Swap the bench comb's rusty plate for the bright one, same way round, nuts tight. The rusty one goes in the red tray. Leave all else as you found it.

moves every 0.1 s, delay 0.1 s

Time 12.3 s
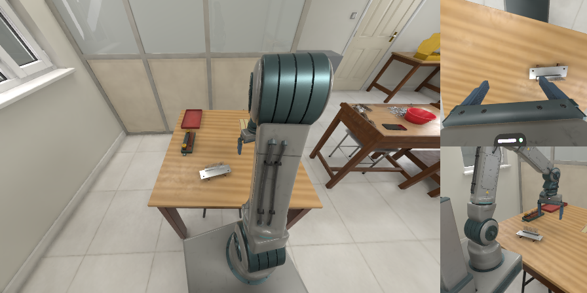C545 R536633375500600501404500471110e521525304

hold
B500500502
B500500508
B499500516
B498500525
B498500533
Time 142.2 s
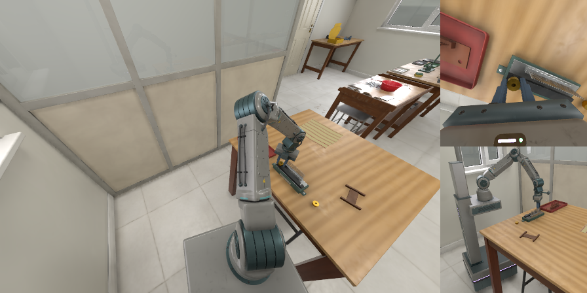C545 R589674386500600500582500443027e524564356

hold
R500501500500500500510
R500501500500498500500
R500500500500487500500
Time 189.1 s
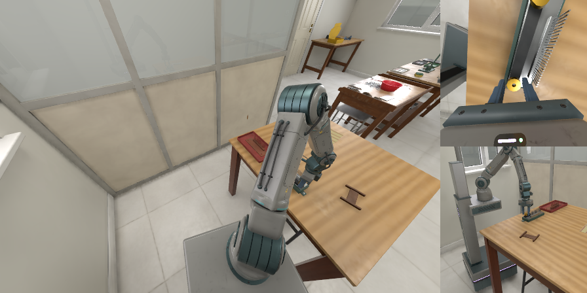C545 R606675353500600500549500587037e552548336

R500500500500439500500
R500499500500439500500
R500500500500439501500
R501500500501439501500
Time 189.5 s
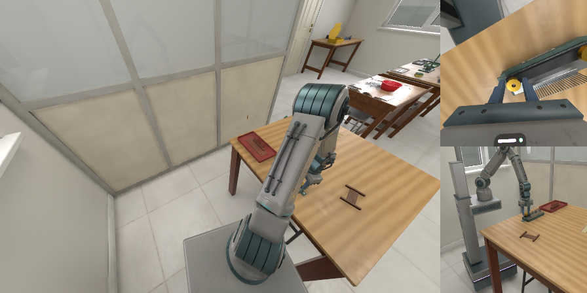C545 R606674353500600500465500594037e559546329

R500500500501439500500
R499500500501439500500
R499500500500439500500
R501500500500439500500
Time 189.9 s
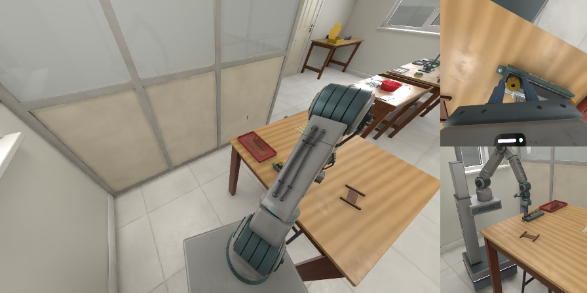C545 R606675353500600500406500534037e565544322

R501499500500440500500
R500499500500440501500
R499500500500439501500
R500501499500439501500
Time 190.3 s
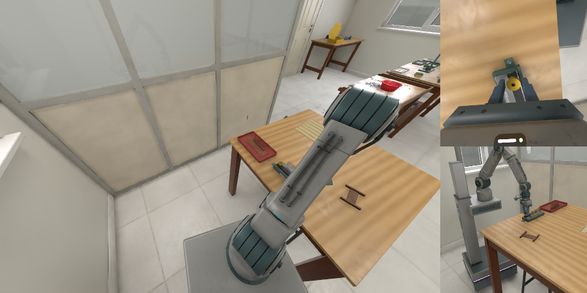C545 R606674353500600500413500450037e571544316

R500500499501439500500
R500500500501439500500
R500500500501439500500
R500500500500439501500
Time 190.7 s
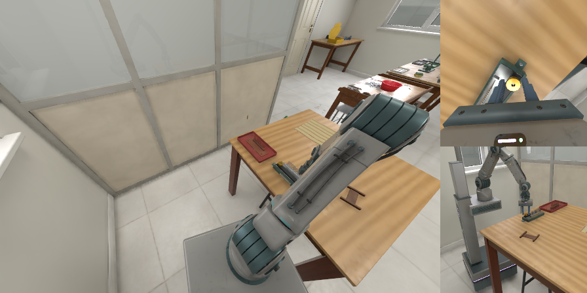C545 R606674353500600500482500402037e578545309

R500500500500440501500
R500500500500440500500
R500500500501445500500
R500500500501455501500
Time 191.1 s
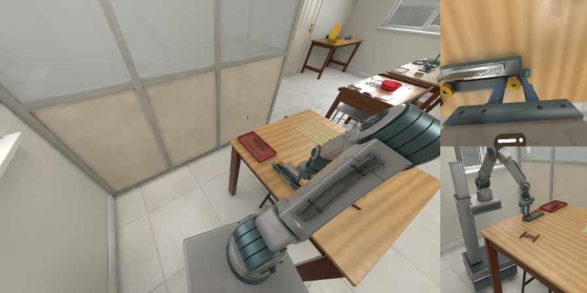C545 R606674353500600500554499416037e583547304

R500500500500470501500
R500500500500486500500
R499500500500497500463
hold
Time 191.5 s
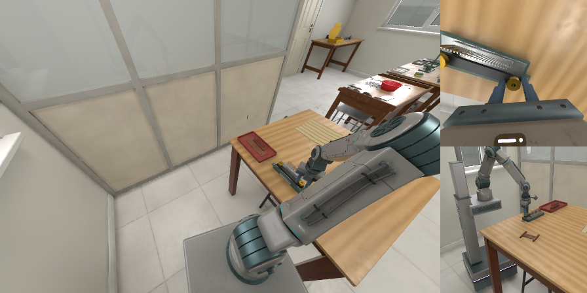C545 R606674353500600500580500440027e586549300

hold
hold
R500500500500500500500
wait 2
R500500500500513500500
R500500500500528500500
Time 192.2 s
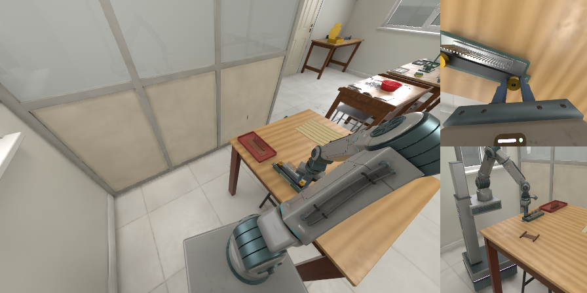C545 R606674353500600500576500435027e586548301

R500500500500544500500
R500500500499554499500
R500500500499560499500
R500500500499561499500
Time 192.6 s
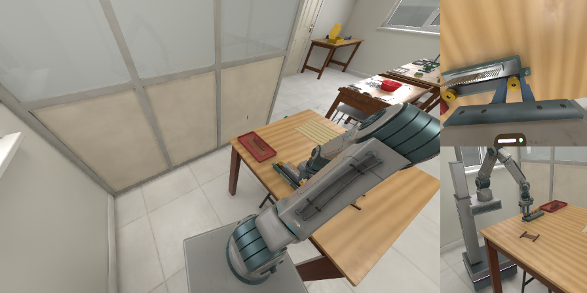C545 R606675353500600500515500401027e581546306

R500500500499561500500
R500500500499561500500
R500500499499561500500
R500500499499561500500
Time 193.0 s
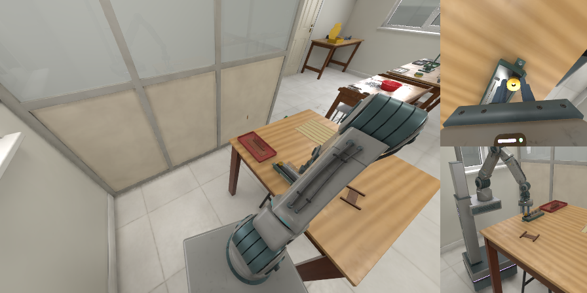C545 R606674353500600501443501418027e576545311

R500500499498561500500
R500500499498561500500
R499500499499561500500
R499500499499561500500
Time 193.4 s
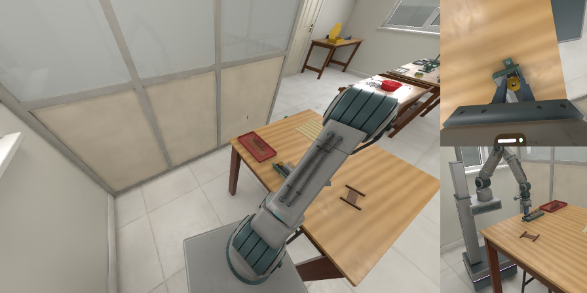C545 R606675353500600500400500490027e569544318

R499500499499561500500
R499500499499561500500
R499500499499561500500
R499500499499561500500
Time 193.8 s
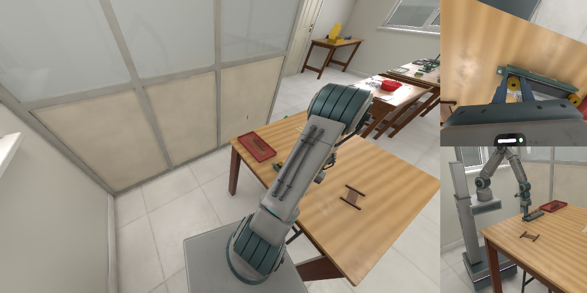C545 R606675353500600501428500570027e563544324

R499500499499561500500
R499500500499561500500
R499500500499561500500
R499500500499560501500
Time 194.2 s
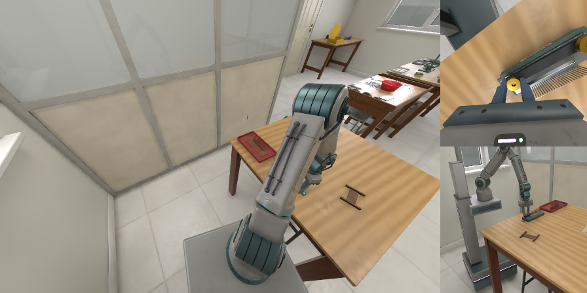C545 R606675353501600501507499600027e557546331

R499500500499560501500e481511521
R499500500499561500500
R500500500499561500500
R500500500499561500500
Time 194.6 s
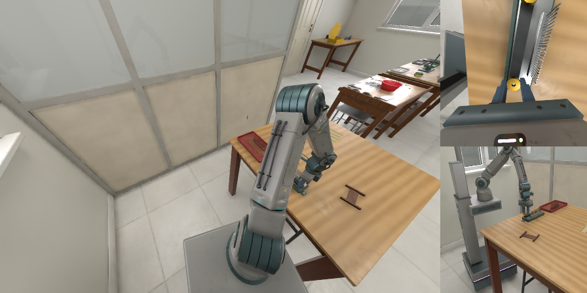C545 R606674353500600501586499550027e548551341

R500500500499561500500
R500500500499561500500
R500500500499561500500
R500500500499559500500
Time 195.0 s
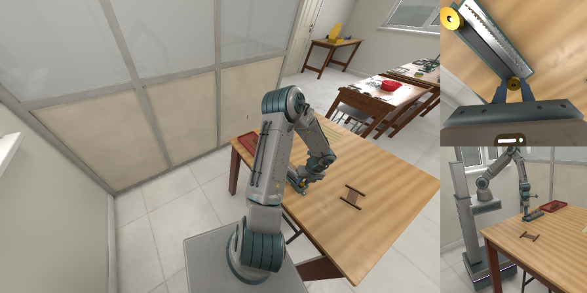C545 R606675353500600500597500477027e543555346

R500500500499550500500
R500500500500538500500
R500500500500522500500
hold
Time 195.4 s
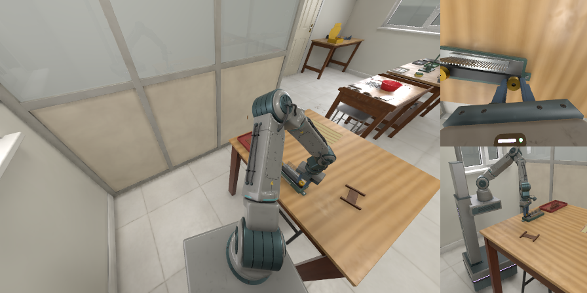C545 R606675352500600500564500423027e538561352

hold
hold
R500500500500500500510
hold
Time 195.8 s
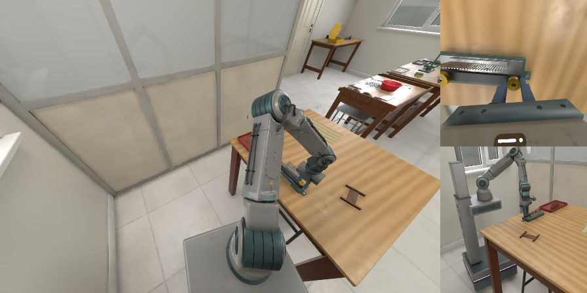C545 R606675353500600500562500421037e537561352

hold
hold
R500500500500493500500
R500500500500480500500
R500500500500464500500
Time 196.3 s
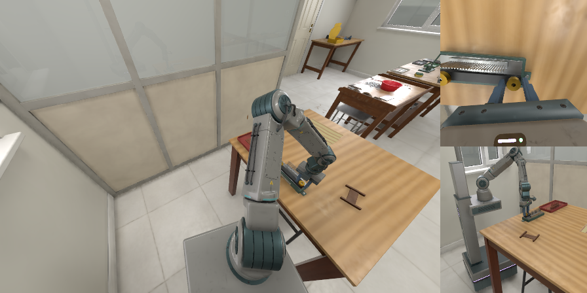C545 R606675353500600500567500425037e538560351

R500500500500450500500
R500499500500441500500
R500499500501438500500
R500500499501438501500
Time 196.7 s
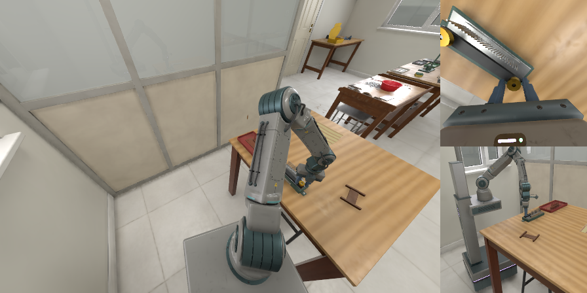C545 R606675353500600500597500477037e542556347

R500500499500438501500
R500500500500438500500
R499500501501438500500
R500500500501438501500
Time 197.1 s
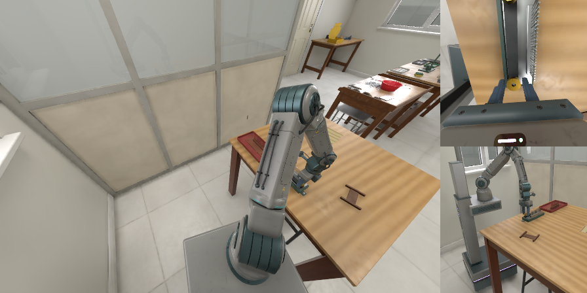C545 R606675353500600500572500569037e551549338

R500499500500438500500
R500499500500438500500
R499500500500438500500
R501500499500438501500
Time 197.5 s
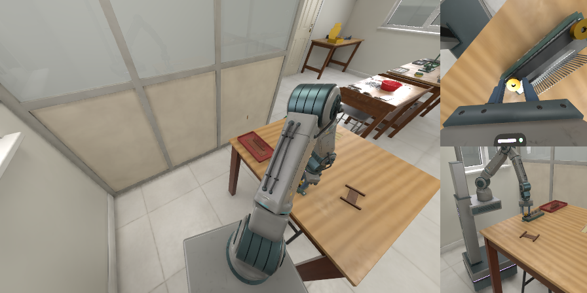C545 R606674353500600500493500600037e557546331

R500500500500438501500
R500500500501438501500
R499500500501439501500
R500500499501439500500
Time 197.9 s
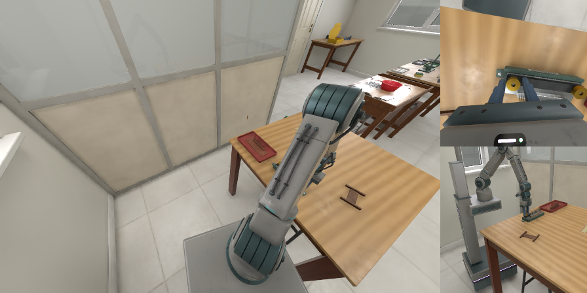C545 R606675353500600500418500558037e564545324

R500500500501438500500
R500500500500438500500
R500500500500438500500
R500500500500438500500
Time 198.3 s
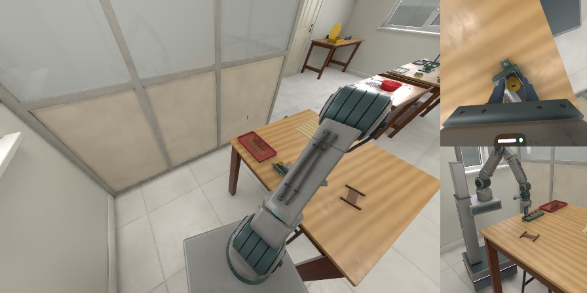C545 R606675353500600500403500474037e570544317

R500500500500438501500
R500500500500439501500
R500500500501439501500
R500499499501444500500
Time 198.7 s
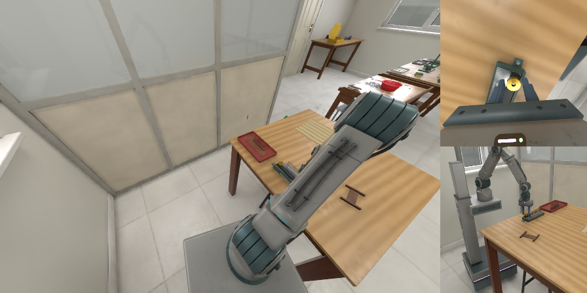C545 R606675353500600499458500409037e577545311

R500500500501454500500
R500500500500470500500
R500500500500486500500
R500500500500497500463
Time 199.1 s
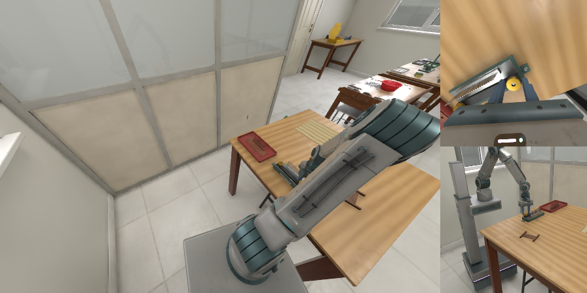C545 R606675353500600500512500401037e580546307

hold
hold
hold
hold
hold
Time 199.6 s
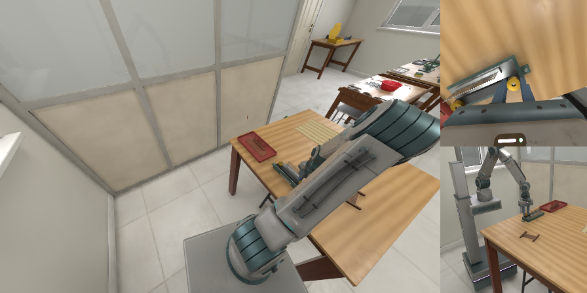C545 R606675353500600500515500401027e580546307

R500500500500515500500
R500500500500532500500
R500501500500548500500
R500501500499557500500
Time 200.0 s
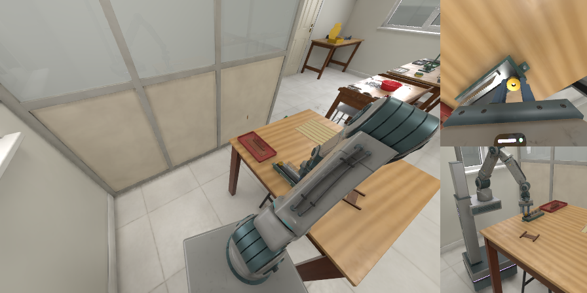C545 R606675353500600500476500403027e577545310

R500501500499562500500
R500501499499563500500
R500501499499563500500
R499501499499562500500
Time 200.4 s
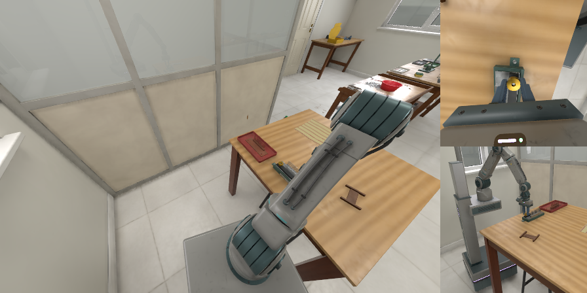C545 R606675353500600501410500457027e571544316

R499501499499562500500
R499501499499562500500
R499501499499563500500
R499501499498563500500
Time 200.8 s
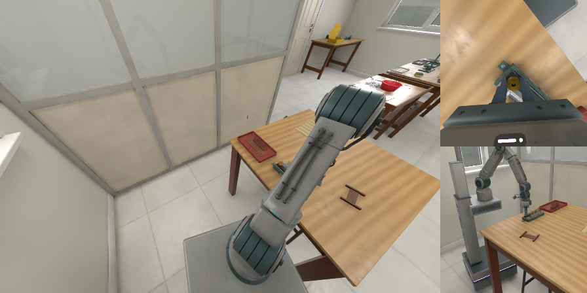C545 R606675353501600501410500543027e565544323

R499501499499562501500
R499501499499562500500
R499501499499562500500
R499501500499563500500
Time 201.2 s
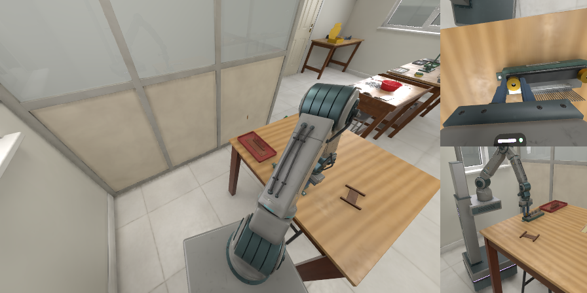C545 R606675353500600501465500594027e560545328

R499501500499563500500
R499501500499562500500
R499501500499562500500
R500501500499562500500
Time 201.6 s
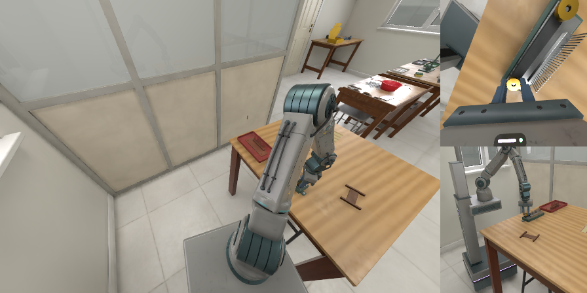C545 R606675353500600501551499586027e553548335

R500501500499562501500
R500501500499563501500
R500501500499563500500e481517522
R500501500499562500500
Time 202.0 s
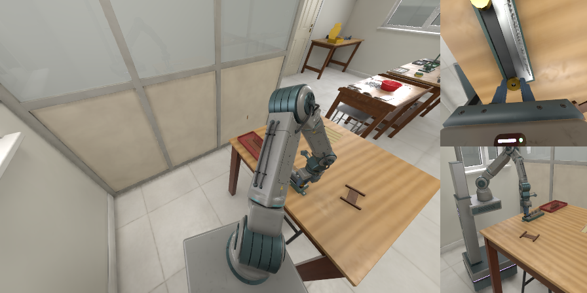C545 R606675353500600501599500515027e546552343

R500501500499562500500
R500501500499561500500
R500500500499554500500
R500500500499543500500
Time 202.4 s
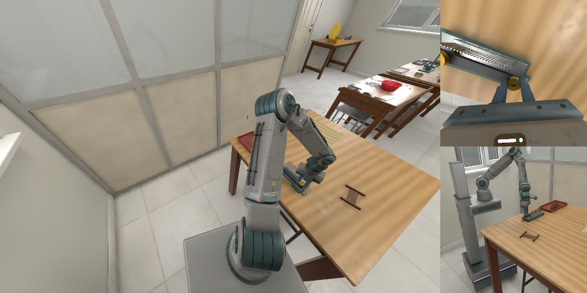C545 R606675353500600500571500429027e538561352

R500500500500526500500
R499501499500511500500
hold
hold
